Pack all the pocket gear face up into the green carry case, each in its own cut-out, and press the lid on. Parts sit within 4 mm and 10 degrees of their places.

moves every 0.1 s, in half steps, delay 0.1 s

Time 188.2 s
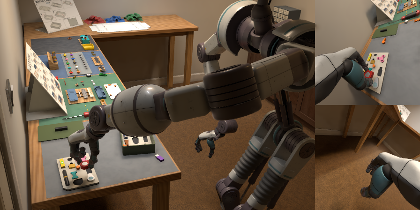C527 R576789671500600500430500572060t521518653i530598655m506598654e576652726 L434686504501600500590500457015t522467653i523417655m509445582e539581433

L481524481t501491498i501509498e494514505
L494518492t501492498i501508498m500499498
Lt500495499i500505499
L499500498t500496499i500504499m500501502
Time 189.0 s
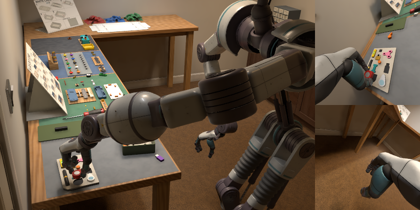C527 R576789671500600500430500572060t521518653i530598655m506598654e576652726 L430690500500600500591500459015t522467653i523416655m509445582e538584433

L501518502500498500500
L501534502
L500534500
L500526500
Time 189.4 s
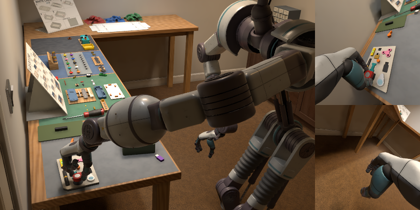C527 R576789671500600500430500572060t521518653i530598655m506598654e576652726 L430696500500600500592500460015t522466653i523416655m509445583e538587434

L500512500
L501508502
Lt500495499
Lt501494499i501506499
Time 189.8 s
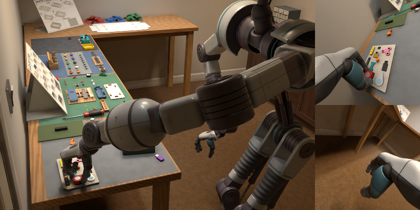C527 R576789671500600500430500572060t521518653i530598655m506598654e576652726 L430696501500600500592500460015t522467653i523417655m509445583e537588434

Lt501493499m500500498
Lt501492499i501507499m500500497
Lt500490498i501508498m500499497
hold
hold
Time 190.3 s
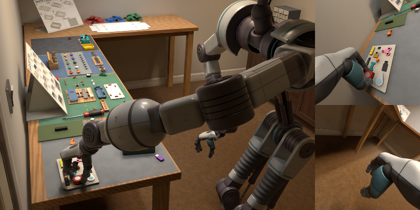C527 R576789671500600500430500572060t521518653i530598655m506598654e576652726 L430696501499600500592501460015t522466653i523417655m509445580e537588434

L502502499t501491498m500500499
L502498499e500490503
L504498499
L506498501
